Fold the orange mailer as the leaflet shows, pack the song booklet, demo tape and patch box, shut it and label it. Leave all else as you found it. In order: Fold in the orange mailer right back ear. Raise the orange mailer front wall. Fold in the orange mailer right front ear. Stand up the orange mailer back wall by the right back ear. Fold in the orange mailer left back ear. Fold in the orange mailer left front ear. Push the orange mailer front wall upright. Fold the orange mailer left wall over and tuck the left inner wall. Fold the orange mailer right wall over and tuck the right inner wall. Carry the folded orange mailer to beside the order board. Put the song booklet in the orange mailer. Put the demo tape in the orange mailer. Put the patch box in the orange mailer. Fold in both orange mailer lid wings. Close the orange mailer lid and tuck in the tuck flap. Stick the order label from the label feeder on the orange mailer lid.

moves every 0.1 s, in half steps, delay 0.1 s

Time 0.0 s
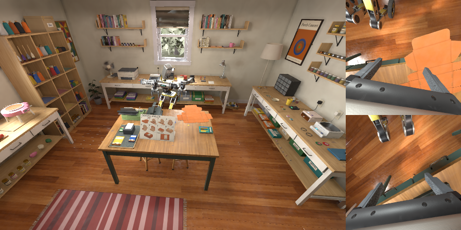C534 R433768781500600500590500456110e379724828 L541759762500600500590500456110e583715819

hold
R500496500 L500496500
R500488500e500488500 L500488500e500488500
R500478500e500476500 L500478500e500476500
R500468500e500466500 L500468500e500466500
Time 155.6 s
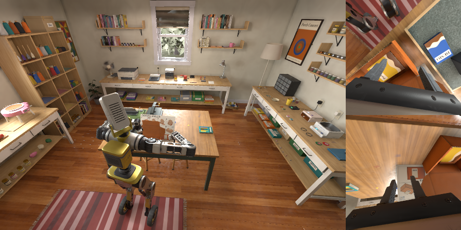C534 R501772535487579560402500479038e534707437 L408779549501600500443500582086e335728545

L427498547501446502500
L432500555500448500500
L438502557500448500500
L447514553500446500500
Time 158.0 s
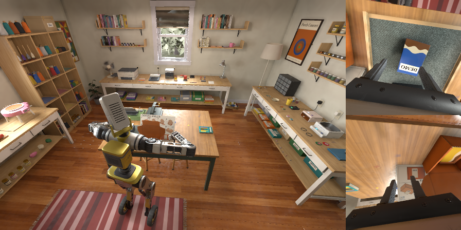C534 R501772535487579560402500479038e534707437 L367794563500600500402500519086e305725529

hold
hold
L476506491500504500500
L456512484500508500500
L467518488500506500500
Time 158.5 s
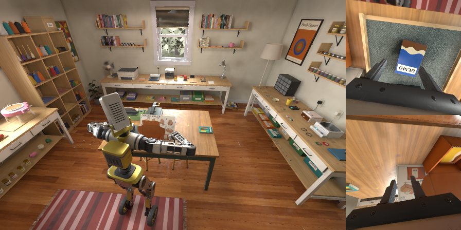C534 R501772535487579560402500479038e534707437 L364795562500600500402500520086e304724528

L489524496
L500528500
L500528500
L499528498
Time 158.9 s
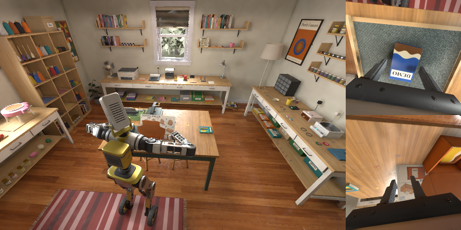C534 R501772535487579560402500479038e534707437 L361800561500600500403500522086e302724525

L500526500
L500516500
L500506500
hold
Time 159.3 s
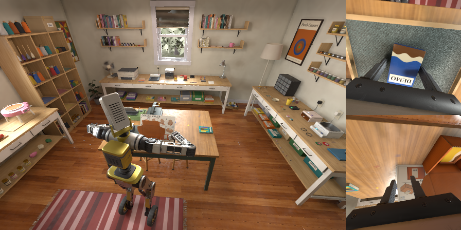C534 R501772535487579560402500479038e534707437 L361804560500600500403500522086e303726525

hold
L500500500500500500478
hold
hold
hold
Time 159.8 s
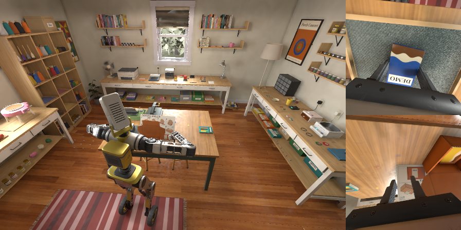C534 R501772535487579560402500479038e534707437 L361804560500600500403500522069e303726525

hold
L500500500500500500492
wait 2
L502456499
L507416497
L533414486500498500500
L562436473e524496526
